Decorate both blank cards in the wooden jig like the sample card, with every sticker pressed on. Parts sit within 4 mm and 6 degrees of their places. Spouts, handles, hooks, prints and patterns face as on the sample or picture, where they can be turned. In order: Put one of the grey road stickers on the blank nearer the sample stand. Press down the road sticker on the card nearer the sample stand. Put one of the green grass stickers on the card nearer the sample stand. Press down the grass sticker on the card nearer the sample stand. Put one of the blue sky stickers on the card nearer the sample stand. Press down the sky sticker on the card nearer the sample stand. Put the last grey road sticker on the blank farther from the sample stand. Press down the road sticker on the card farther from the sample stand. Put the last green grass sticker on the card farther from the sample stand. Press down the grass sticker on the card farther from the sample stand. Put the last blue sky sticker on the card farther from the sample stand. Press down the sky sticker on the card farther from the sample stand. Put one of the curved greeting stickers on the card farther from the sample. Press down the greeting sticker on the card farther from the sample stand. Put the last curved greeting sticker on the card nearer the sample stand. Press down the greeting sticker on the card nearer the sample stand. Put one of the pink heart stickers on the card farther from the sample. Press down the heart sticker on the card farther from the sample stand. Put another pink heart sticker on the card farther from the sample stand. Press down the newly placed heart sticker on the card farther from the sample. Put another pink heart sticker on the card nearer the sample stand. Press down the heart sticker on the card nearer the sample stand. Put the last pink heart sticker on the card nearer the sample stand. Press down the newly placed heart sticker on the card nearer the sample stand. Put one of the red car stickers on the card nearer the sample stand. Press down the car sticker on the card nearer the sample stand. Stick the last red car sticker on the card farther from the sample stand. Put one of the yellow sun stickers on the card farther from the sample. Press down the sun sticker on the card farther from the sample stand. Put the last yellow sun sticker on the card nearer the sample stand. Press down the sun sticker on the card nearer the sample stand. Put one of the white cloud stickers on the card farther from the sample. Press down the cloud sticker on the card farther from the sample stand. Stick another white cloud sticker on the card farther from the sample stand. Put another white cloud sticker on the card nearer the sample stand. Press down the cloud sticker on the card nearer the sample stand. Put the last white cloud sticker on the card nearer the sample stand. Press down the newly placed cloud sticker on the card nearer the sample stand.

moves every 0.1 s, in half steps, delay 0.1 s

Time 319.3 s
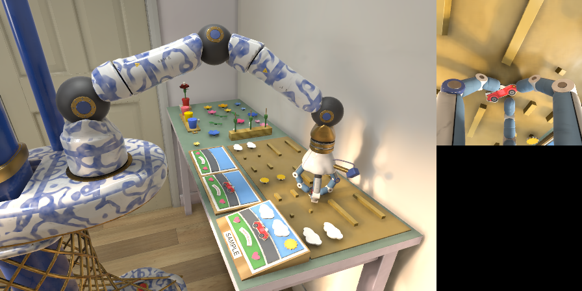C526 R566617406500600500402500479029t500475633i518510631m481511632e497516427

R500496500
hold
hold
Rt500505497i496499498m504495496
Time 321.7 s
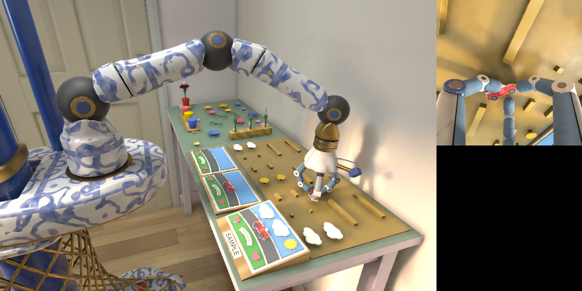C526 R566617407493600498403493478027t500478632i519511632m481510632e498520426

R498500500
R496500499500502502500
R496500501
R496500499
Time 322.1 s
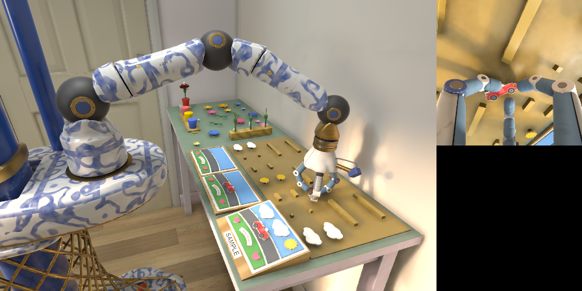C526 R565616407493600498402492479028t500478633i519511633m481511632e498520426

R496500499500500498500
R496502499501500494500
R498504500501500492500
R498504500501500490500
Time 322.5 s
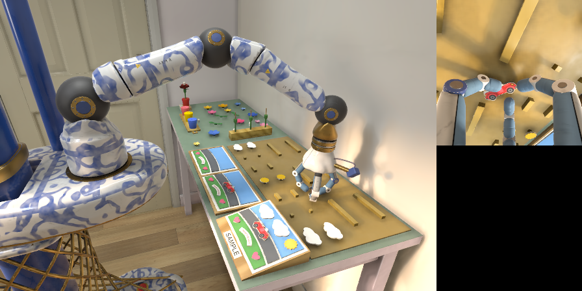C526 R565617406495600499402495479028t500478632i519511633m481511632e498518427

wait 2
R500502500500500500500
hold
Rt500498501i501501500m499501500
R500500500t500492502i505503500m495503500
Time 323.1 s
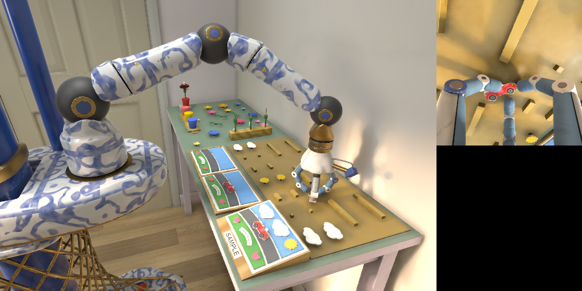C526 R565617407499600499402499479028t500478632i519511633m481511632e496516428

R500498500t500491502i505503500
R502496500t500491501
R504498499502502500500t500494501
R504500499t500498500
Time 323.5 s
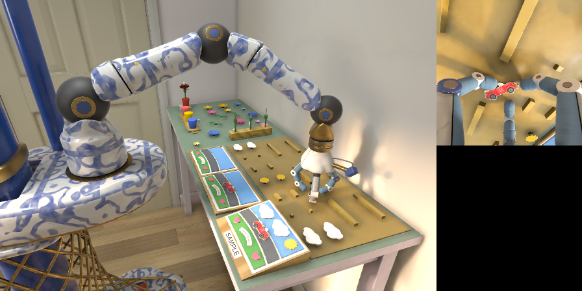C526 R565616407499600499402499479041t500470633i524514633m476514632e496516428

R502500498t500502499
R500502500t500504499
R500504500
hold
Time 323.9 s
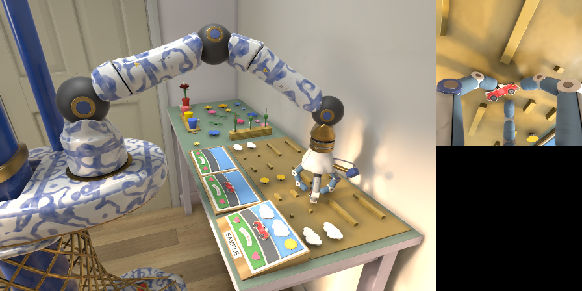C526 R565617406499600500402499480040t500471633i524514633m476514632e497516427

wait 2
R500502500t500504500i497498500m503498500
R500504500498500500500t500505500i496497500m504498500
Ri496497500m504498500
Rt500499500i499500500m501500500
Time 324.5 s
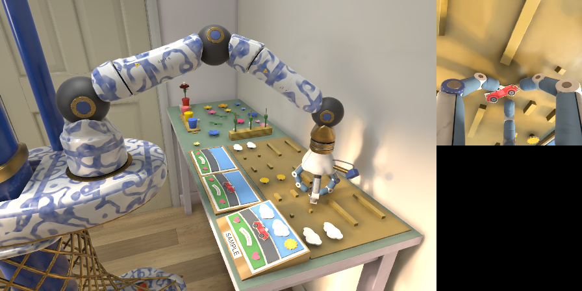C526 R565617406499600500402499480034t500475632i522513633m478513632e497517427

Rt500501499i497498498m503498498
Rt500504497i493497495m506496496
R500500500t500507497i492495495m508495495
Rt500506497
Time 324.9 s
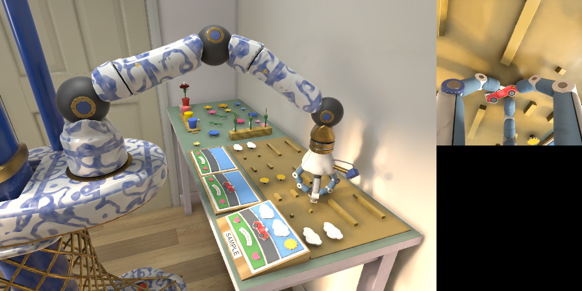C526 R565618406499600499402499480029t500475632i518510631m481511631e497517427

Rt500508497i492495496m509494495
Ri492496496
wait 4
R500498500
hold
hold
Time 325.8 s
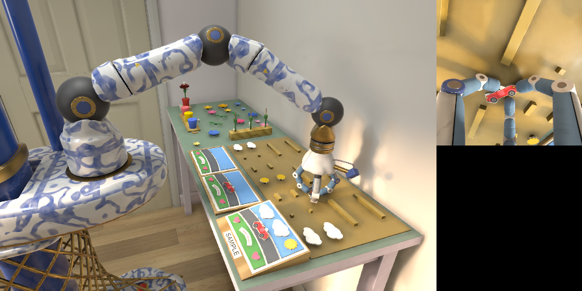C526 R566617406499600499402499480029t500476633i518510631m481512632e497517427

R498496500
hold
Ri493498497m507494495
Rt500507496i494499497m506494496
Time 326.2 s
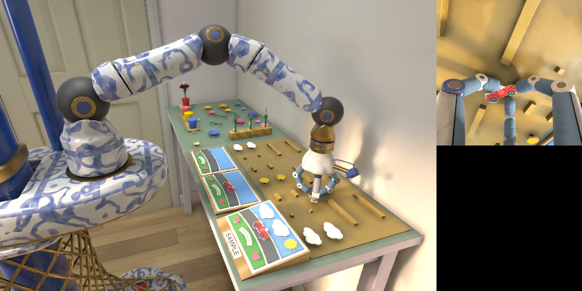C526 R565617406499600499402499480028t500475633i517509631m482512632e497517427

Rt500506496i495499498m505494496
Rt500503498i498500499m504496497
Rt500501501i500499501m501500501
Rt500499502i502500502m499502503
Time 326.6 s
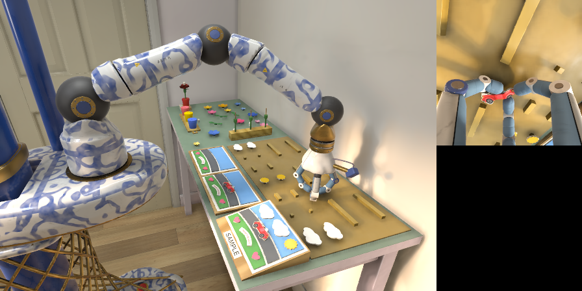C526 R565617406499600499402499480018t500481630i513509629m485507629e497516427

Rt500500501
R500498500i500500501m500500501
R500496500t500501501i500500501
hold
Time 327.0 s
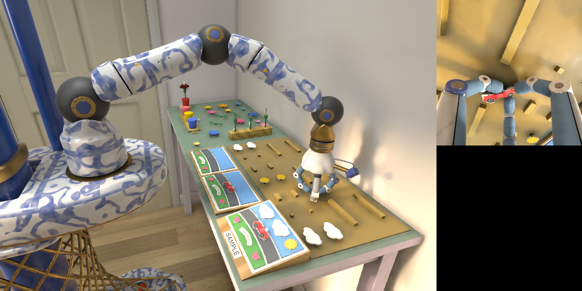C526 R565617406499600499402499480021t500480631i515509631m484509632e497516427

R500496500
hold
hold
hold
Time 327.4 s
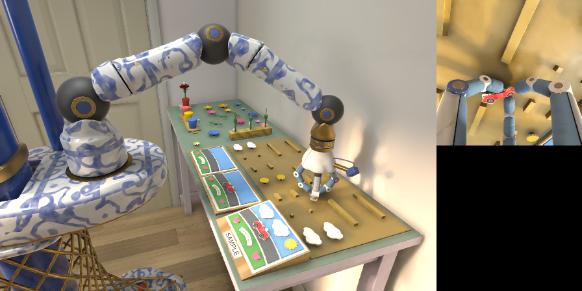C526 R565616406499600499402499480020t500481633i515509632m484509632e497516427

hold
hold
Rt500499500i501501500m499501500
Rt500498500i502501500m498501500
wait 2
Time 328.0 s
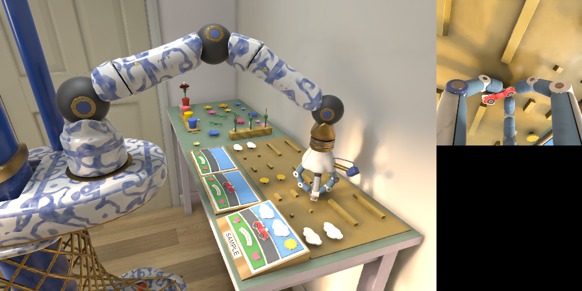C526 R565616406499600499402499480023t500479633i516509632m483510632e497516427

hold
hold
R500498500
R500494500
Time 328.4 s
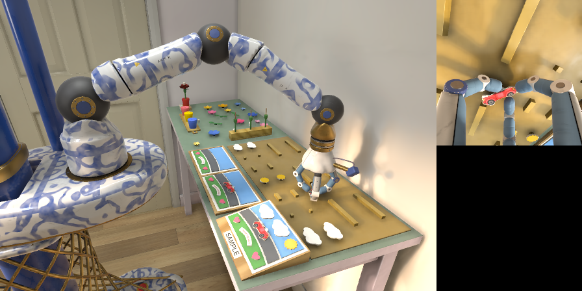C526 R565616406499600499402499480025t500479633i517510632m482510632e497516427

R500490500
R500488500
R500486500
R500484500m501499499
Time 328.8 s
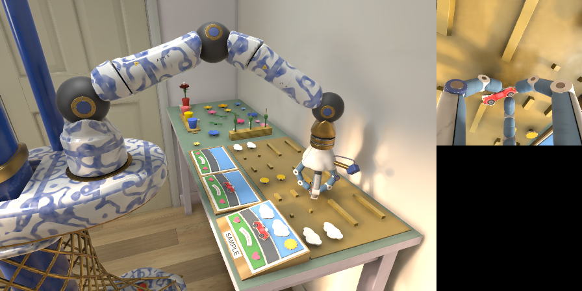C526 R565614406499600499402499480025t500479633i517510632m482510632e496515427

R500484500
R500488500
R499492504t500501499
R497494510500498500500m500499500
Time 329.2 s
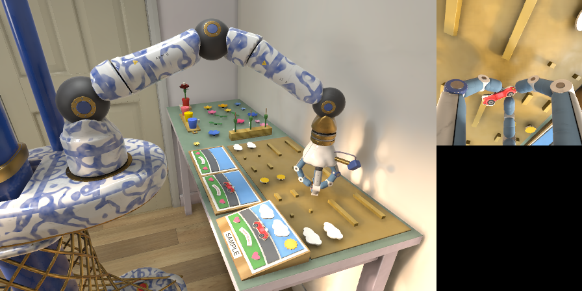C526 R565611406499600499402499480024t500479633i517510632m483510631e496513427

R495496518500494500500
R492498525500492500500
R489500535498490500500
R485500544498486500500
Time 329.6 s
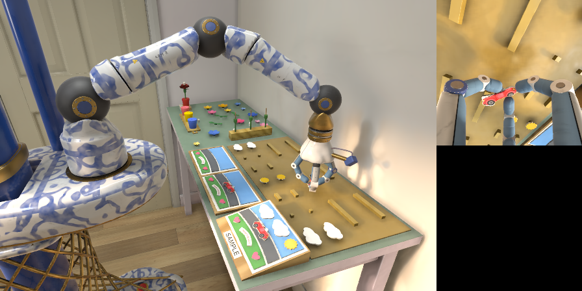C526 R564611411499600499403499476024t500479632i517510632m483510632e494512429

R482500552498482500500
R480500556498482502500
R477498561498482502500t500500501
R475498563498480500500m501500501
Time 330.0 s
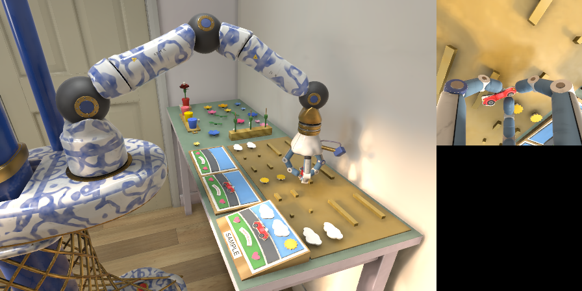C526 R560611422499600497407499465024t500479632i517510632m483510632e491510435

R471500562496480499500
R469500562496480501500
R467500562498480502500
R465498558498478500500m500500499
